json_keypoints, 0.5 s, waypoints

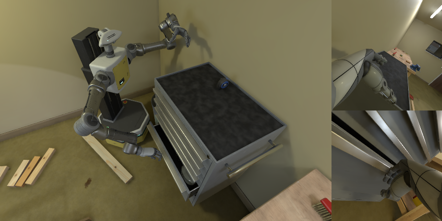R 582 -457 509, 43 4 -90, 85 30 42, 25, tips 15 30 134, 25 71 135, 7 73 135, -12 72 132. L 562 83 1142, 0 -91 -40, -99 4 -10, 104, tips 9 10 133, 25 -112 135, 7 -113 135, -11 -113 131. Camera 825 -960 1660, -21 63 -75, 95 32 0
{"right": {"points": [530.0, -461.9, 616.8, 562.5, -463.6, 499.1, 601.3, -450.0, 518.4], "thumb": [15.2, 30.3, 134.0], "index": [24.8, 71.0, 135.0], "middle": [6.6, 72.7, 135.1], "ring": [-11.6, 72.0, 131.7]}, "left": {"points": [561.7, 192.9, 1190.4, 500.8, 85.7, 1135.5, 623.7, 80.7, 1148.3], "thumb": [8.8, 9.9, 133.1], "index": [24.9, -112.5, 134.8], "middle": [6.5, -112.5, 135.3], "ring": [-11.4, -113.2, 131.3]}}

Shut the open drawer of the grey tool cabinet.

{"right": {"points": [578.9, -411.8, 618.1, 610.7, -414.0, 500.1, 650.9, -399.8, 520.0], "thumb": [15.1, 30.4, 134.0], "index": [25.8, 75.9, 136.0], "middle": [6.6, 71.6, 135.1], "ring": [-11.6, 72.8, 131.8]}}
